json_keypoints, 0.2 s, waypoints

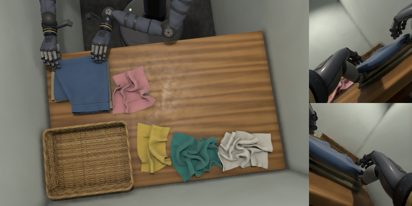R 572 -349 62, 76 27 -59, 55 20 81, 32, tips 15 23 125, 21 70 125, 4 70 125, -13 71 122, -28 73 109. L 500 -167 62, 81 -1 -59, -59 1 -81, 35, tips 15 -20 124, 21 -70 125, 4 -71 125, -12 -71 122, -28 -73 109. Base. Camera 765 191 1169, -9 -2 -100, -22 98 0
{"right": {"points": [481.0, -381.5, 132.1, 558.1, -354.2, 40.6, 586.8, -343.8, 82.5], "thumb": [14.9, 23.4, 124.6], "index": [21.3, 70.1, 125.3], "middle": [4.0, 70.2, 125.3], "ring": [-12.7, 71.2, 121.6], "little": [-27.9, 73.3, 109.0]}, "left": {"points": [402.5, -164.8, 132.9, 483.4, -166.2, 40.1, 515.8, -166.8, 84.8], "thumb": [14.7, -20.2, 124.4], "index": [21.2, -70.2, 125.4], "middle": [3.9, -70.7, 125.4], "ring": [-12.4, -71.2, 121.6], "little": [-27.6, -73.0, 109.4]}, "base": [0.0, 0.0, 0.000]}

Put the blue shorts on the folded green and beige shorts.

{"right": {"points": [480.8, -382.4, 133.1, 555.6, -355.9, 38.1, 588.8, -343.8, 86.7], "thumb": [14.8, 18.9, 124.6], "index": [21.3, 74.8, 125.2], "middle": [4.0, 74.7, 125.3], "ring": [-12.7, 74.5, 121.6], "little": [-27.9, 76.6, 109.0]}, "left": {"points": [402.6, -165.0, 134.7, 481.2, -166.4, 38.8, 518.2, -167.1, 89.8], "thumb": [14.7, -17.2, 124.4], "index": [20.9, -73.8, 125.4], "middle": [3.9, -74.8, 125.5], "ring": [-12.4, -75.3, 121.6], "little": [-27.6, -77.1, 109.4]}}
